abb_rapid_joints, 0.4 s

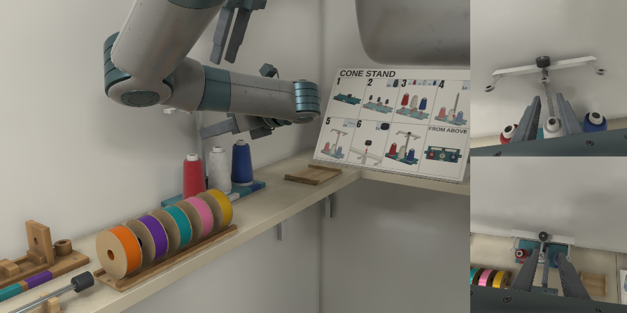R joints 111 29 -113 114 78 -65 77, 639 -93 329, 40 8 -91, 20 -98 0, 38. L joints 63 1 -105 94 -6 -106 109, 663 -68 159, 93 19 -32, 20 -98 0, 32. Torso joints 820. Base. Camera -198 538 365, 76 -60 -25, -62 -78 -4
T_ROB_R: MoveAbsJ [111.2,29.4,-112.7,113.9,77.9,-64.5,76.8], vmax, fine, tool0;
T_ROB_R: g_MoveTo 38.4;
T_ROB_L: MoveAbsJ [62.5,0.5,-105.0,93.6,-5.7,-105.7,108.6], vmax, fine, tool0;
T_ROB_L: g_MoveTo 32.3;
Set_torso [819.7];
Set_base [0.0,0.0,0.0];

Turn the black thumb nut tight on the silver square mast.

T_ROB_R: MoveAbsJ [111.2,29.3,-112.6,113.7,78.1,-64.6,76.8], vmax, fine, tool0;
T_ROB_L: MoveAbsJ [64.1,11.7,-99.2,114.3,6.9,-107.5,103.2], vmax, fine, tool0;
Set_base [0.0,-0.1,0.0];
